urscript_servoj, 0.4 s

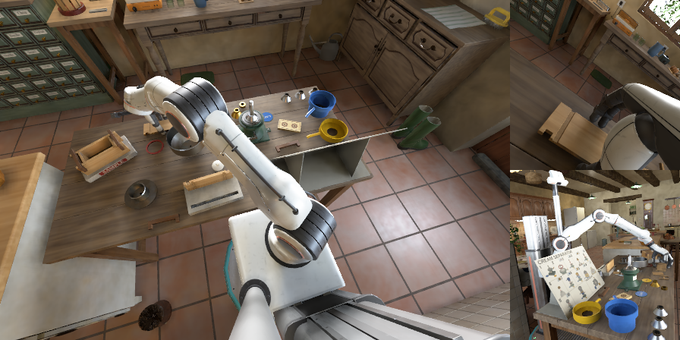R joints -35 53 69 -50 37 55, 752 409 21, 1 1 -100, 100 0 1, 80, tips 20 16 176, 34 116 178, 9 117 178, -14 57 94, -30 55 84. Torso joints 451. Base. Camera 4 140 739, 46 -13 -88, -27 -96 0
servoj([-0.6068, 0.9223, 1.2026, -0.8689, 0.6526, 0.9640])
rq_move(106)
set_thumb([0.020, 0.016, 0.176])
set_index([0.034, 0.116, 0.178])
set_middle([0.009, 0.117, 0.178])
set_ring([-0.014, 0.057, 0.094])
set_little([-0.030, 0.055, 0.084])
set_torso([0.451])
set_base([0.000, 0.000, 0.0000])

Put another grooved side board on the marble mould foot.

servoj([-0.6087, 0.9299, 1.2103, -0.8952, 0.6420, 0.9981])
rq_move(143)
set_thumb([0.022, 0.027, 0.176])
set_index([0.034, 0.105, 0.178])
set_middle([0.009, 0.107, 0.178])
set_ring([-0.014, 0.058, 0.093])
